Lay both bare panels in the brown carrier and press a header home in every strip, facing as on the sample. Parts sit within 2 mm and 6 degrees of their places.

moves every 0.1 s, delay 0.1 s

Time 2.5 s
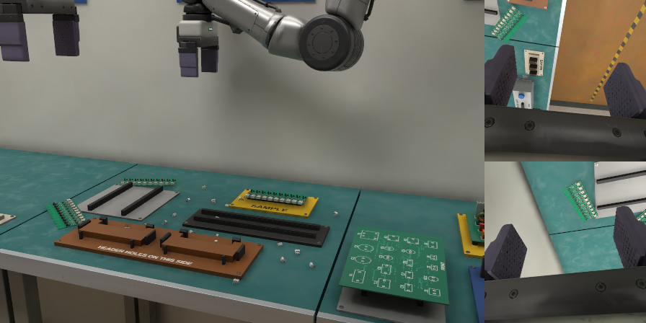C517 R480535524500600500466500406094e545516484 L432519429500600500466500406094e453478351

hold
L503503499
L515512496498501498500
L535528490496502496500
L556541484494503493500
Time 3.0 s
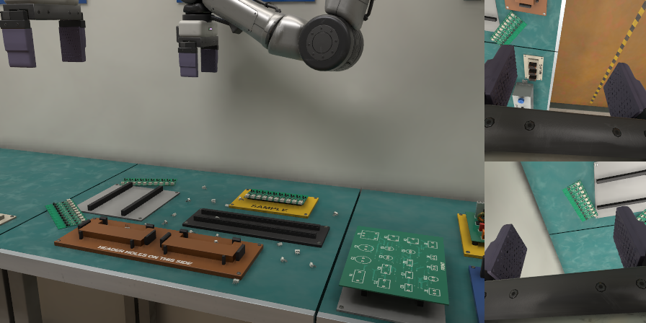C517 R480535524500600500466500406094e545516484 L436522428502600498465499406094e454479350

L574547478493504491500
L583545474493505490500
L582537473494505490500
L571525476495504491500
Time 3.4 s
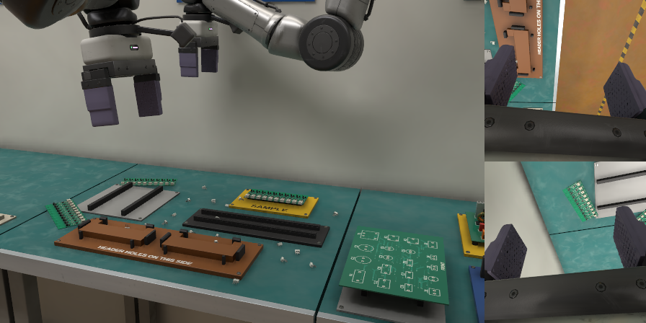C517 R480535524500600500466500406094e545516484 L468541418515598488459495409094e466490344

L551515482497503494500e517509488
L526507491499501497500
L507502497
L500500500500500499500
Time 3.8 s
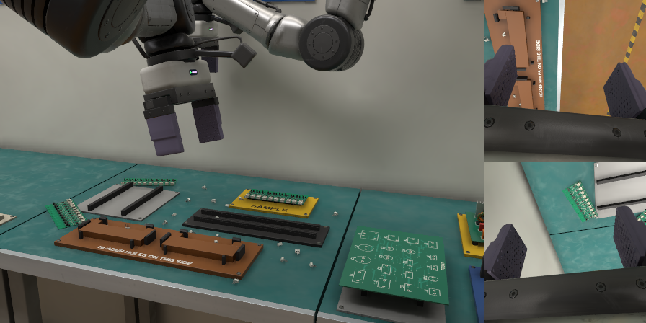C517 R480535524500600500466500406094e545516484 L487547412521596484455495411094e474495338

hold
hold
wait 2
R502501500
R506503498501501500500
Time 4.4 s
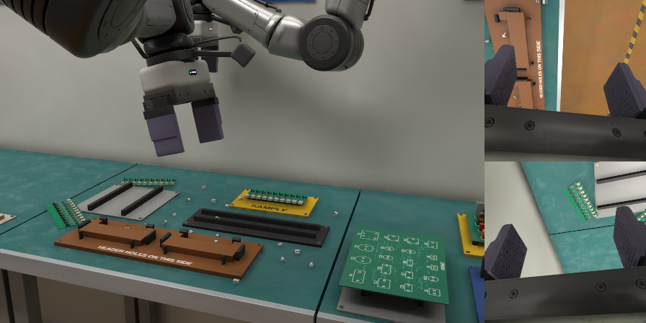C517 R480535524500600500466500406094e545516484 L487547412522596484455495411094e474495338

R513506496502503500500e517504497
R520509493503504501500e527505497
R527511491503505501500e535506495
R531511487504506501500e541505492
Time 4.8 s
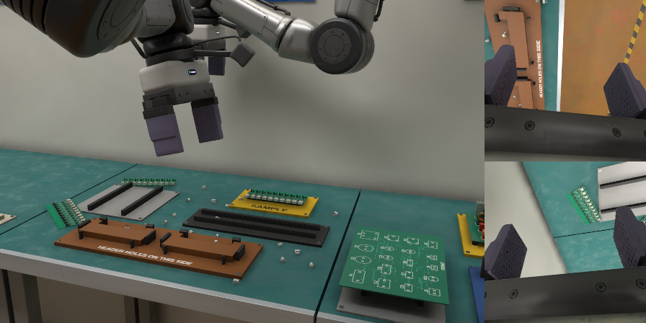C517 R485537523500600503463502407094e552517482 L487547412522596484455495411094e474495338

R535511484504506502500e547504491
R539509481503506503500e552501490
R541507479502506503500e555497490
R540504476501506503500e555493491
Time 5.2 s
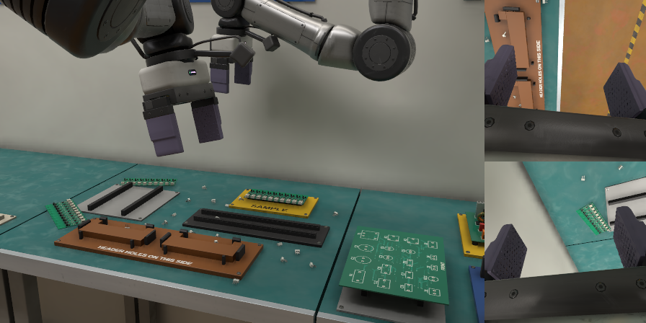C517 R500542516497600508454506411094e572519479 L487547412522596484455495411094e474495338

R538501475500506503500e553490491
R536498475500505503500e550488491
R532496476499504503500e545486492
R528495478498503503500e538487494
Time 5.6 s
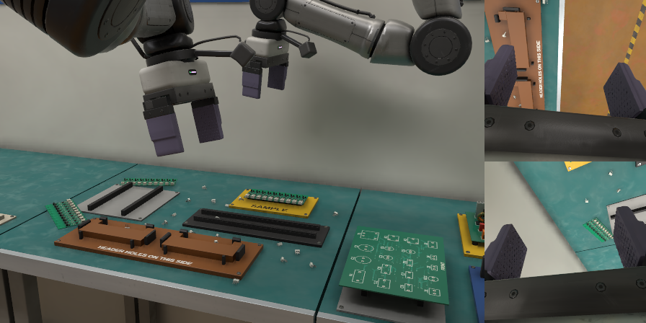C517 R515542507494599510447505415094e595515475 L487547412522596484455495411094e474495338

R522495482498503502500e530488495
R516496488498502502500e521490496
R509497492499501501500e513493498
hold
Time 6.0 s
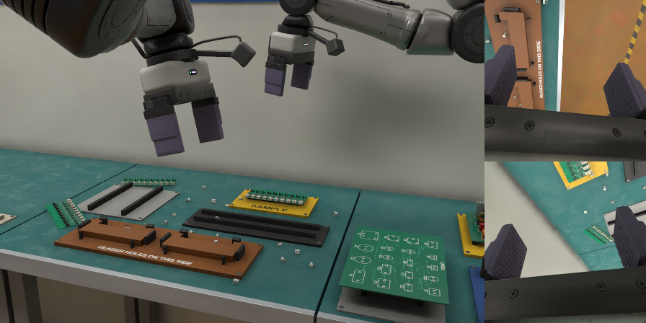C517 R527540497490599508443501418094e609510472 L487547412522596484455495411094e474495338

hold
hold
hold
hold
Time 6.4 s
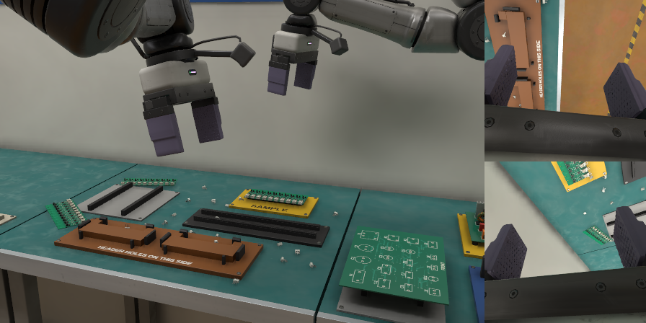C517 R528540497490599508443500418094e610509472 L487547412522596484455495411094e474495338

B500500497
B501500492
B502500485
B504500478
B505500471
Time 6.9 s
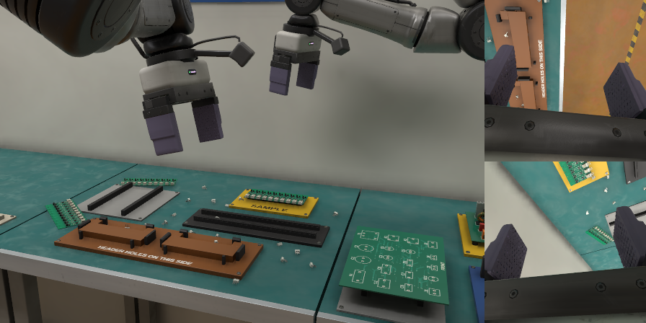C517 R529540497490599508441500419094e611509471 L486547413522596483454495411094e472495340

B505500464
B506501458
B507501452
B509501447
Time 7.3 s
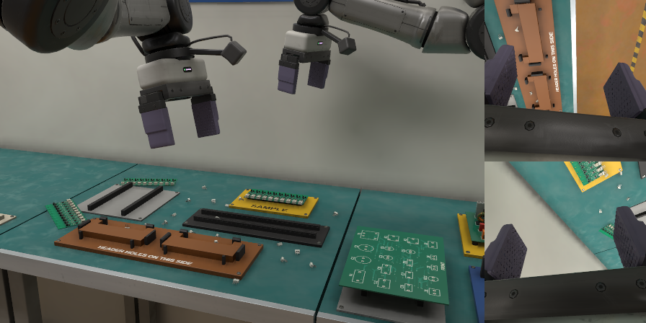C517 R534540500491599509434500425094e614509466 L484547421520596481446495416094e462495350

B510502442
B511502437
B512503432
B512504428
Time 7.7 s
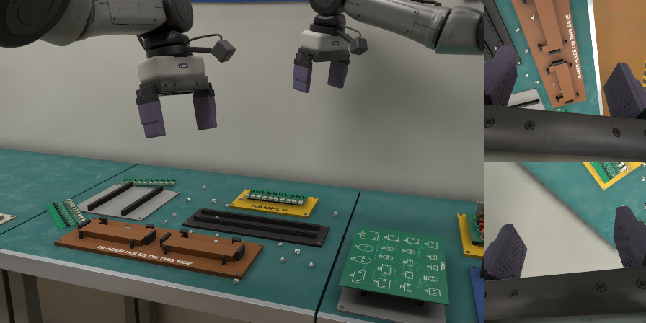C517 R543540504492599510422500437094e616509457 L481547434517596478432495426094e447495369

B513505424
B513506422
B514507420
B514508418
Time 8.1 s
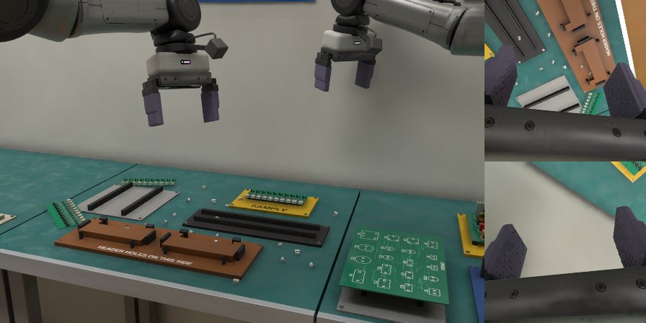C517 R558540506495599512409500458094e616509443 L479547454511596475416495446094e431495396

B513509416
B513510415
B513511415
B512512416
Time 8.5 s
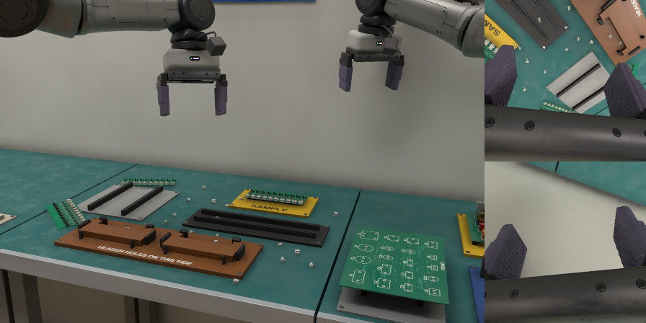C517 R571540503498599513402500482094e612509428 L482547472504596473405495468094e421495428

B510513418
B509513420
R500500499 B509512421
B507512424
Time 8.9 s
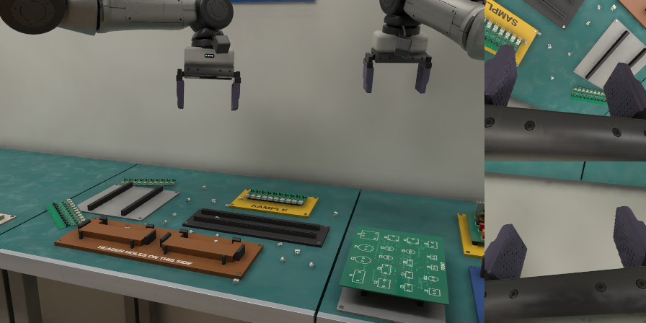C517 R581540495501599513400500507094e602509412 L488547487497596473400495493094e418495460

B506512427
B505511431
B504511435
B503510440
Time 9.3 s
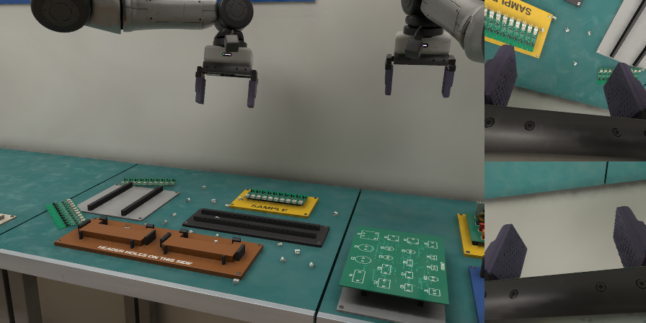C517 R588540486504599512404500527094e591509399 L495547497492596474401495513094e422495487

B502509445
B502507450
B501506456
B500506463
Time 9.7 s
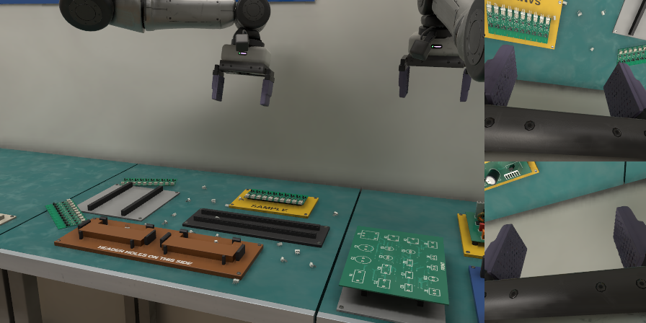C517 R593540475506599511411500545094e580509390 L503547503487596476405495532094e429495505

B501505470
B501504476
B500502482
B500501489
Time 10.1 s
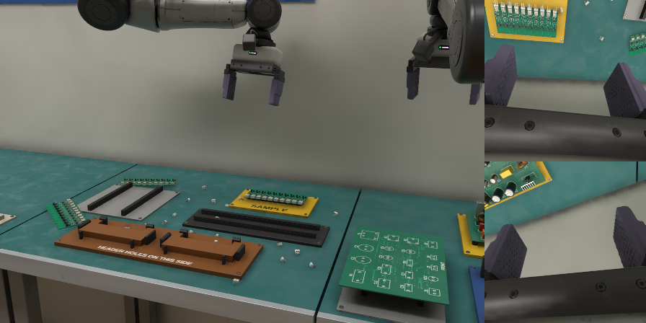C517 R594540469507599511416500554094e574509385 L508547506485596478409495541094e434495515

hold
hold
hold
hold
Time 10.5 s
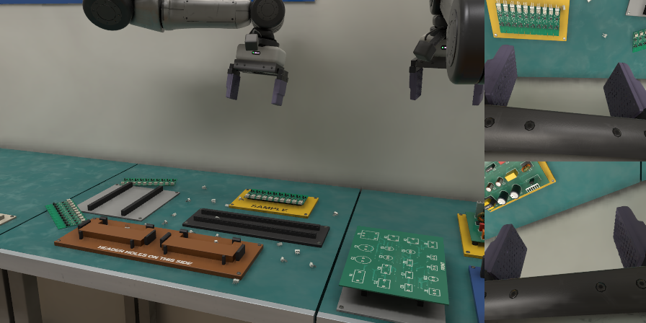C517 R595540467507599510417500555094e573509384 L509547506484596478410495543094e435495517

hold
R500501500 L500501500
R500505500e500505500 L500505500e500505500
R500512500e500512500 L500512500e500512500
R500519500e500518500 L500519500e500519500
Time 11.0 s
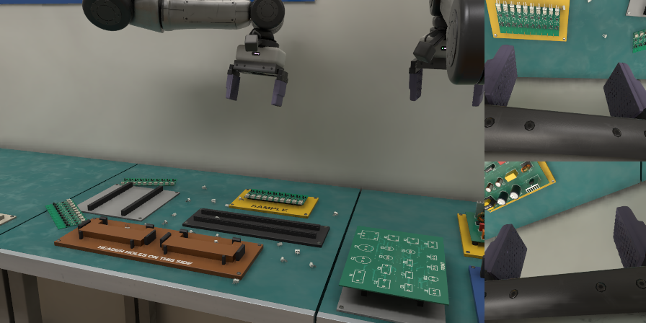C517 R595541467507599510417500555094e573510384 L509548506484596478410495543094e435495517

R500524500e500520499 L500524500e500522499
R500524500e500521499 L500524500e500522499
R500523500e500521499 L500523499e500521500
R500522500e500521500 L500522500e500521500
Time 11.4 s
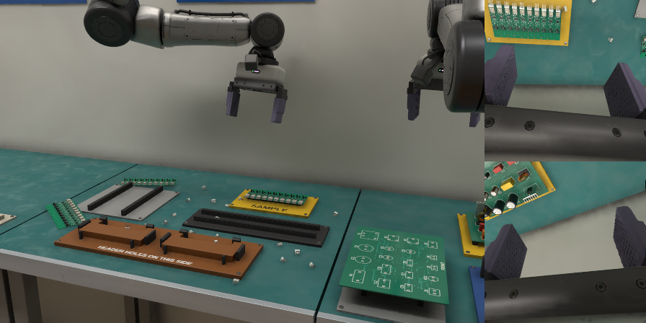C517 R595550467507599510417500555094e573518384 L509558506484596478410495543094e435504516

R500521500e500521500 L500521500e500521500
R500520500e500521500 L500520500e500521500
R500520500e500521500 L500520500e500521500
R500519500e500521500 L500518500e500520501
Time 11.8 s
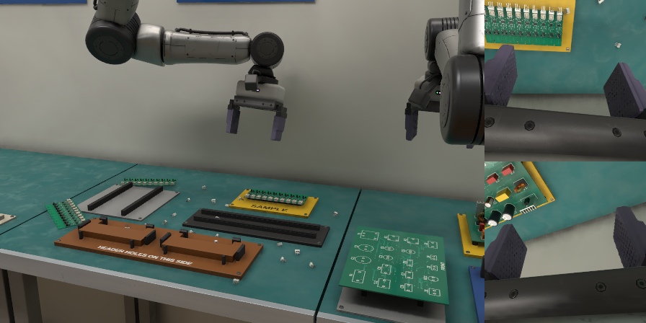C517 R595560467507599510417500555094e572527384 L509567506484596478410495543094e435513516

R500514500e500521501 L500514500e499519502
R500506500e500513501 Le499511501
hold
hold
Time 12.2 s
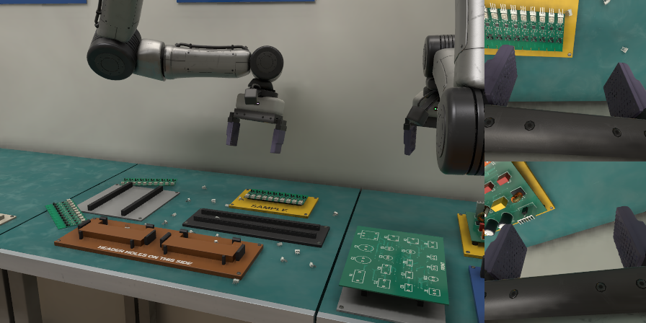C517 R595566467507599510417500555094e573535384 L509573506484596478410495543094e435521517

hold
hold
L500501498500503500500
L499502495500507500460
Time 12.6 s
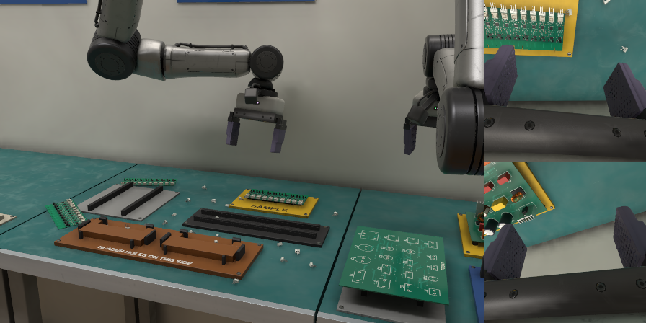C517 R595565467507599510417500555094e573535384 L509573506484596478410495543094e435521517

L498503491501512499460
L497504488501519499460
L495506481502530498500
L494508474502539497460
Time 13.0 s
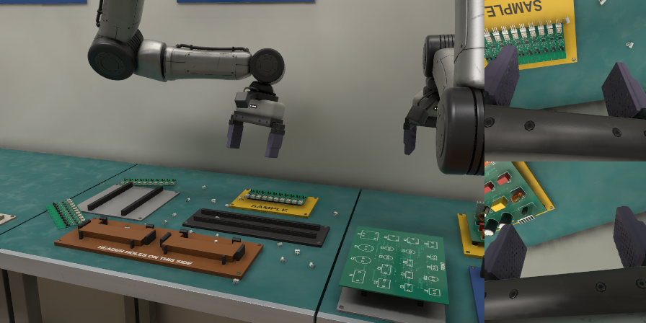C517 R595566467507599510417500555094e572535384 L508574502481597483423495563085e436521517

L493509470501544497460
L493510470501545497460e509499506
L494510470500546496460
L494510470499546496461
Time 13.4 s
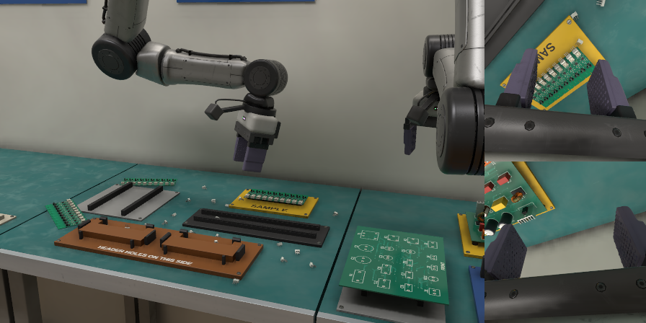C517 R595566467507599510417500555094e572535384 L506578491479598497469496595054e439521518

L493510470499546496500
L493510470498546497500e513500506
L493510470498546497500e516500508
L493510470497546497500e519500507
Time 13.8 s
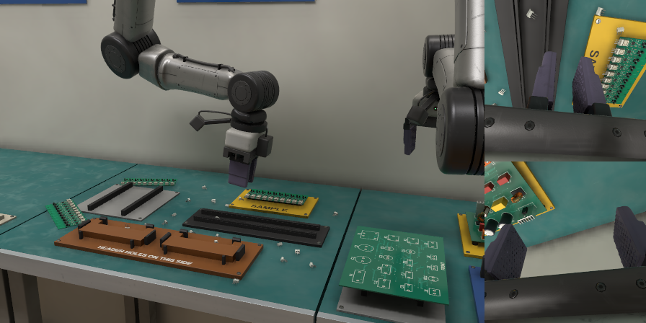C517 R595566467507599510417500555094e572535384 L503582477487599508538497593021e443521520

L493510470496546498500e518502504
L493510470496546499500e504508491
L493511470496545499500e490513479
L492510469496545500500e486514476
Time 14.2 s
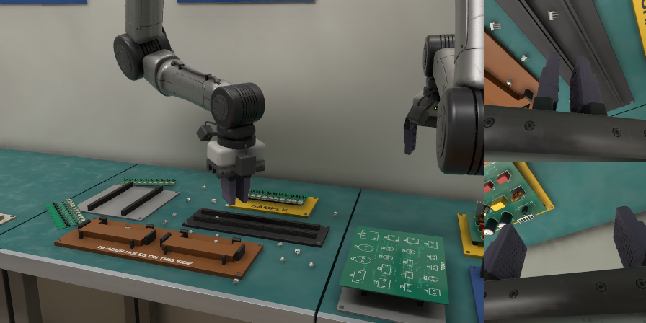C517 R595565467507599510417500555094e572535384 L500587463498600508592499539015e449523521

L493507470496546500500e490513478
L494505471496546501500e490511478
L494506474497542501500e495510482
L494508477498535501500e499508485
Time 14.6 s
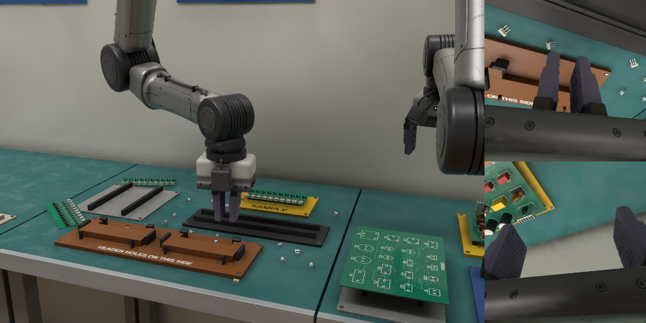C517 R595565467507599510417500555094e572535384 L497590451501600503598500480015e444528511

L496510485498524501500e502506490
L498511491499514501500e499504491
L499510496500506501500e495504491
L499506498e493502492
